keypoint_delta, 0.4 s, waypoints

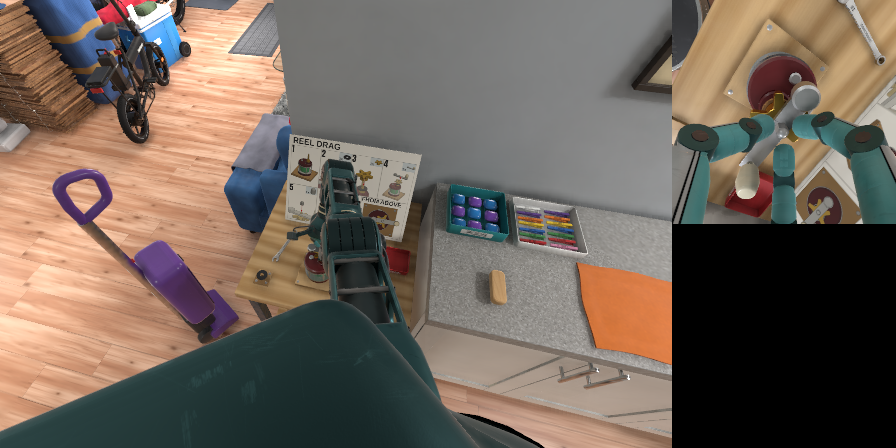R -34 732 454, -12 99 11, 14 -9 99, 19, tips 0 -18 152, 15 9 152, -15 9 152. Base. Head 66 54. Camera 898, 0 81 59, 100 0 0

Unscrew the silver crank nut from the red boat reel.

R500500509468495502534509465t500500500i500500500m499500500
